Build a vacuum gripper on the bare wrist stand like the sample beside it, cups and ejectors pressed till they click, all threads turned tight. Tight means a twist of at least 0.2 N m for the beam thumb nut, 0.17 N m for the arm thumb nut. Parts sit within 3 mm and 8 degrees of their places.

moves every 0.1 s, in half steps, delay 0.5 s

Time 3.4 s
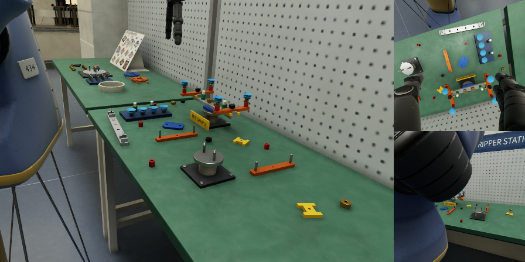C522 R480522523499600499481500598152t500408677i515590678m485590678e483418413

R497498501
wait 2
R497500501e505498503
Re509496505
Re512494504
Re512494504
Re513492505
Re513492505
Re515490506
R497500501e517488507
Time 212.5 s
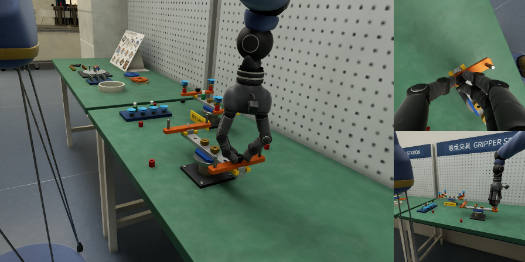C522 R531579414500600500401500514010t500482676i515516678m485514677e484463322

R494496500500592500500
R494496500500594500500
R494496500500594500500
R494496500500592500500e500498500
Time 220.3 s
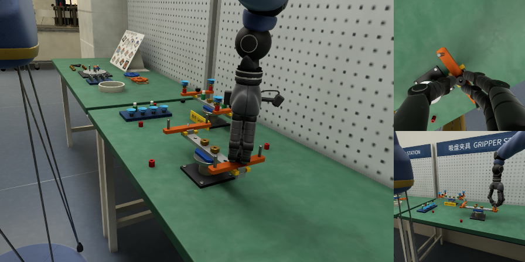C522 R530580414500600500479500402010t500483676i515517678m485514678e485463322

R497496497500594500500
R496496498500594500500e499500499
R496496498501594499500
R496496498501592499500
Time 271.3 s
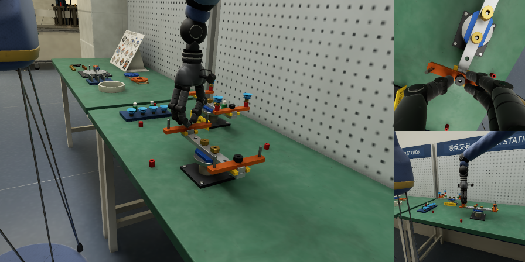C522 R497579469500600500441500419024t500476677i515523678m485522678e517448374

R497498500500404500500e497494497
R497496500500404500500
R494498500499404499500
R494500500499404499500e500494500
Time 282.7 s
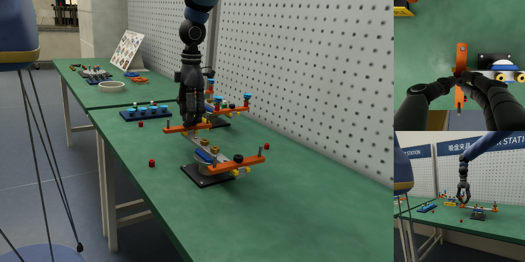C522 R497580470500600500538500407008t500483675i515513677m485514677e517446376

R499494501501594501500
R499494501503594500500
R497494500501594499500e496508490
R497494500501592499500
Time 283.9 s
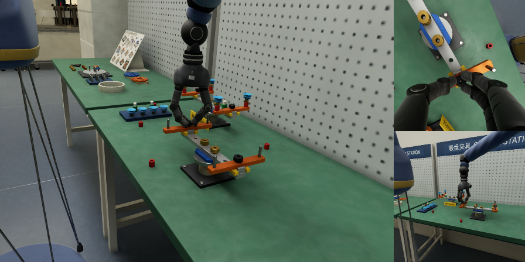C522 R497580469499600500401499511008t500483675i515512677m485514677e517452373

R497494503
hold
hold
R497494503501514499500
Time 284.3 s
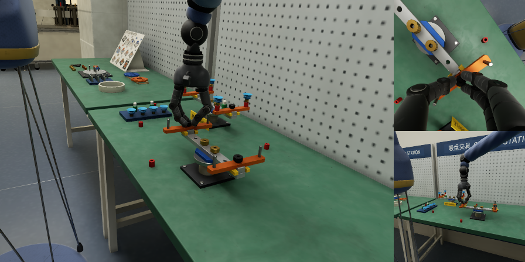C522 R497580469500600500403500525008t500483675i515512677m485514677e516453372

R497494500501532499500
R497494500500550500500
R497494500500562500500e497502494
R496494501499566499500
R496494501500568497500
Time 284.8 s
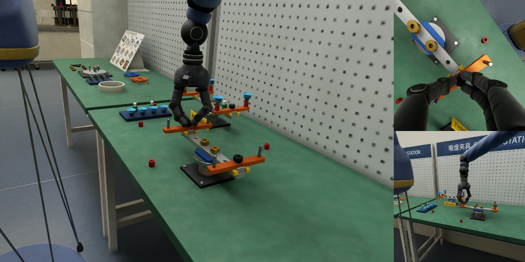C522 R498580469500600500403500525008t500483675i515512677m485514677e517452372

R497494500501570499500
R497494500500572500500
R497494500500564500500e499502499
R497494500499548499500
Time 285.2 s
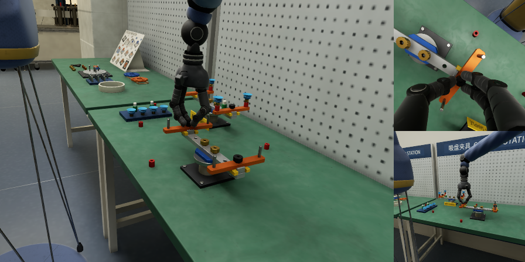C522 R497580469499600500417499556008t500483675i515512677m485514677e516453371

R497494500499528499500
hold
hold
R497494500500522500500
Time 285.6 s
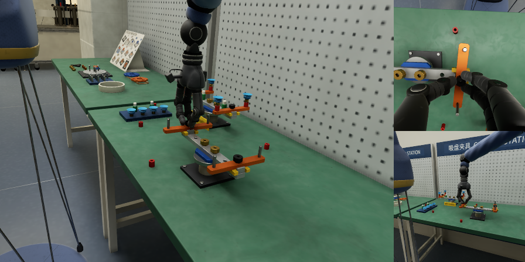C522 R497580468500600500457500590008t500483675i515512677m485514677e516456370

R497494500500544500500
R497494500500550500500e499502496
R497494500499548499500
R499494501499532499500t500537477m500466481
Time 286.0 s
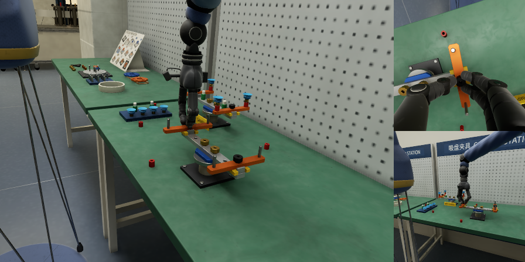C522 R497580468500600500479500598008t500483675i515512677m485514677e516455371

hold
hold
R499494501500522500500
R499494501500544500500
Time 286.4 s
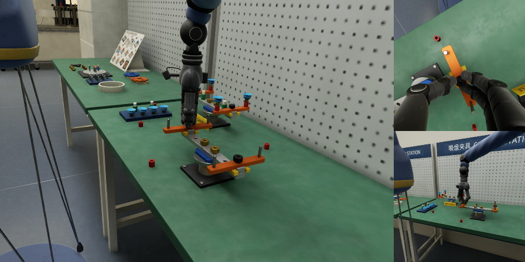C522 R497580468499600500504500600008t500483675i515512677m485515678e516456370

R497494500499550499500e500502497
R497494500499548499500
R499494501500532500500
hold
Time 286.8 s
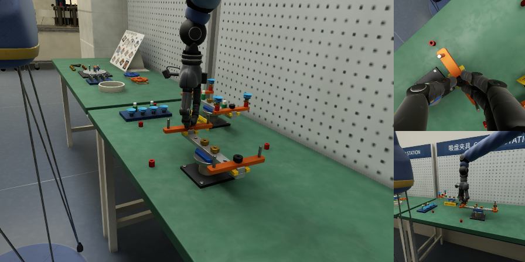C522 R497580468500600500517500599007t500483675i515512677m485515677e516456370

Ri500473485
hold
Rt500529485i500479490m500473487
Rt500511496i500493497m500490497
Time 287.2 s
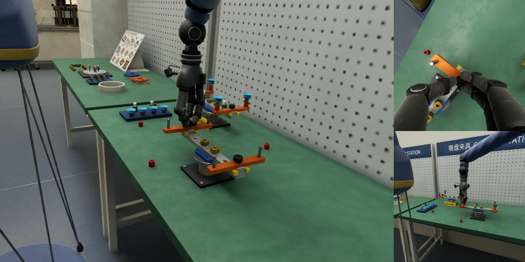C522 R496580469500600500548500588007t500483675i515511677m485515678e516457370

Rt500499500i500501500m500501500
Rt500498500i500502500m500502500
Rt500498499i500503499m500502499
Rt500497499i500504499m500503499
Rt500494500i500509500m500506499
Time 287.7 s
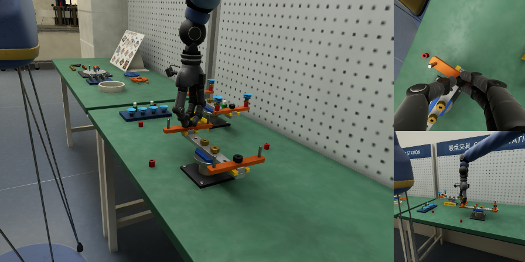C522 R496580469500600500552500585008t500483675i515511677m485515678e516457370

Rt500494501i500510501m500505500
Rt500498501
Ri500503501m500501501
Rt500501501i500500501
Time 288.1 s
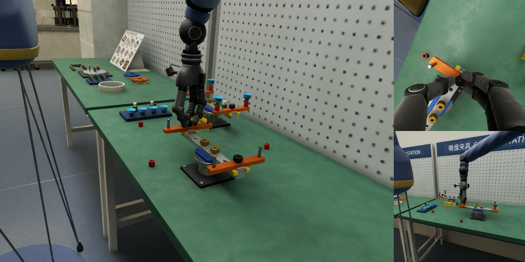C522 R497580469500600500553500585015t500479675i515515677m485518678e516457370

hold
Ri500499500
Rt500504500i500496500m500495500
R497496500t500505500i500494500
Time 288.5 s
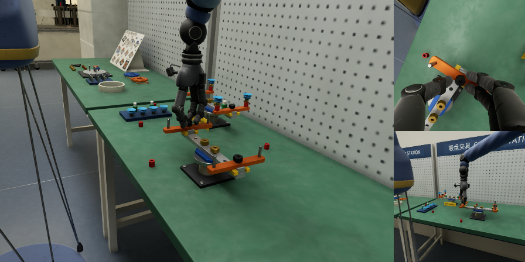C522 R497580469500600500553500585027t500474676i515525678m485524678e516457370

R499496499t500505500m500494500
Rt500505500i500494500m500494500
R497498500t500505500i500494500m500494500
Rt500501500i500499500m500494500
Rt500504498i500497498m500497498
R497498500499498499500t500510495i500492496m500493496
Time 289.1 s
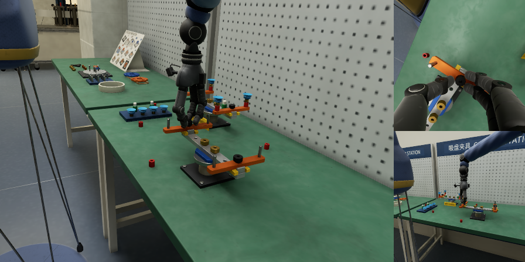C522 R497580469500600500553500585019t500479677i515520678m485520678e516457370

R497498500499482499500t500523489i500482492m500484492
R497496500500460500500t500530484i500475489m500477489e499494493
R499496501500434500500i500475489
R500496503500414500500t500533482i500472487m500475488
R500496503500418500500t500536479i500470485m500472486e500494500
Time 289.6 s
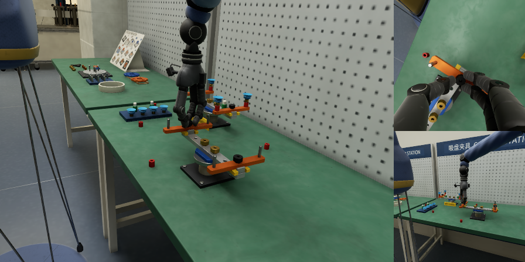C522 R497579468500600500553500585013t500481677i515518679m485516679e515457370

R497496503499436499500t500539475i500466482m500473486
R494494503499462499500i500464481m500476487
R494494503500484500500
Rm500477487
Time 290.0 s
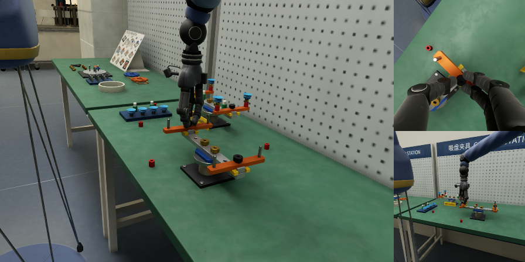C522 R497580468500600500526500596009t500484675i515516678m485514677e516456370

hold
hold
R494494503499486499500
R496494501499468499500
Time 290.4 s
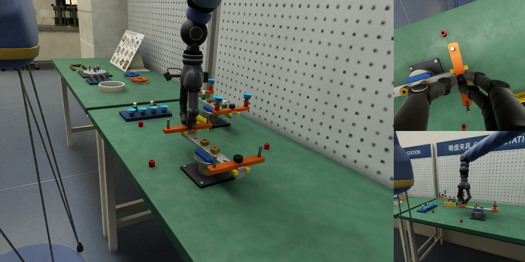C522 R498580468500600500480500598006t500484675i515518678m485509676e516455370

R497494503500444500500
R497494503500420500500e499494499
R497494503499412499500
R496494504499428499500
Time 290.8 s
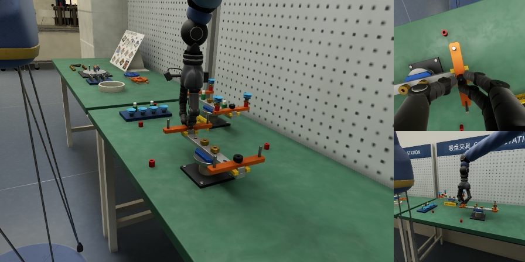C522 R498580468500600500478500598006t500484675i515518678m485509676e516455370

R496494501499452499500e500494500
R496494501499476499500
hold
hold
